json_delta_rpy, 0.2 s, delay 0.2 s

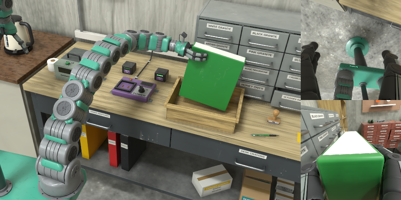R 705 -682 901, -7 -100 -6, -100 7 0, 50, tips 0 -33 145, 12 34 147, -12 34 146. L 493 233 878, 0 1 -100, 13 -99 -1, 126, tips 0 75 145, 12 -74 147, -12 -74 147. Camera -753 -781 1648, 79 20 -58, 26 -97 2

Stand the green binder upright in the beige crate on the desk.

{"right": {"position": {"x": 6.1, "y": 0.7, "z": -9.4}, "rotation": {"roll": -0.4, "pitch": 0.1, "yaw": -0.1}, "grip": 0.28}}
